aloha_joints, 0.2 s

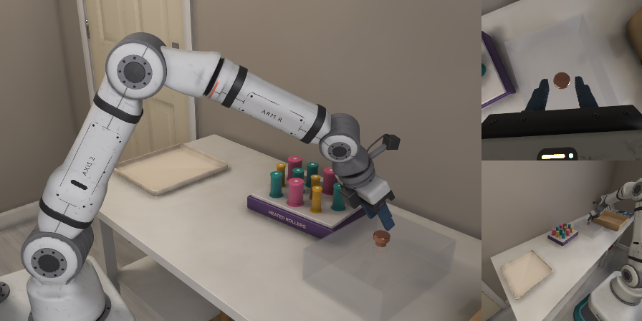R joints 32 23 94 21 36 142, 626 -299 149, 50 -7 -86, -13 -99 0, 42. Torso joints 333. Camera -99 -916 676, 49 77 -40, 84 -54 -1
[0.560, 0.397, 1.649, 0.361, 0.636, 2.471, 0.38, 0.333]

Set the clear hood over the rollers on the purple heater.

[0.554, 0.429, 1.660, 0.379, 0.595, 2.452, 0.38, 0.333]
